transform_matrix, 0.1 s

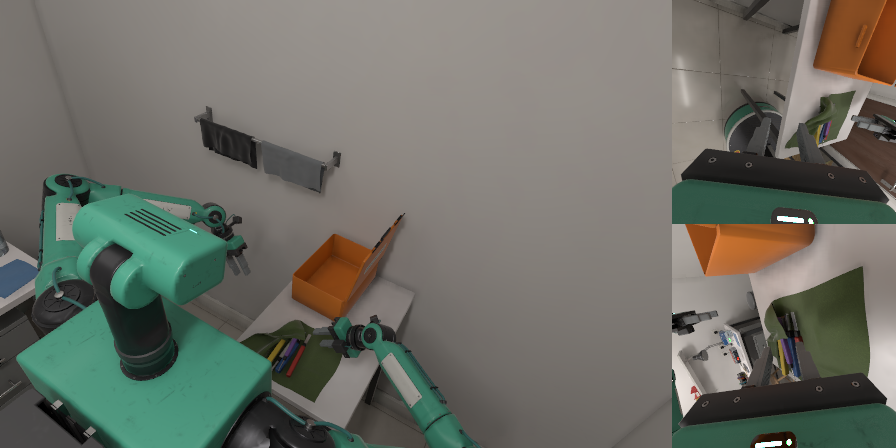R 515 -65 79, -1 80 -60, 1 -60 -80, 35. L 559 269 128, 0 -50 -87, 1 -87 50, 39. Base. Camera -138 -368 1063, 72 33 -61, 49 -87 10
right matrix: 1.000 0.013 -0.006 0.515 0.013 -0.600 0.800 -0.065 0.007 -0.800 -0.600 0.079; gripper: 0.035
left matrix: 1.000 0.009 -0.003 0.559 0.006 -0.868 -0.497 0.269 -0.007 0.497 -0.868 0.128; gripper: 0.039
base: 0.000 0.000 0.000

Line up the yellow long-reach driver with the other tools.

right matrix: 1.000 0.018 -0.002 0.526 0.012 -0.534 0.845 -0.078 0.014 -0.845 -0.534 0.062
left matrix: 1.000 0.008 -0.003 0.558 0.006 -0.868 -0.497 0.269 -0.007 0.497 -0.868 0.128
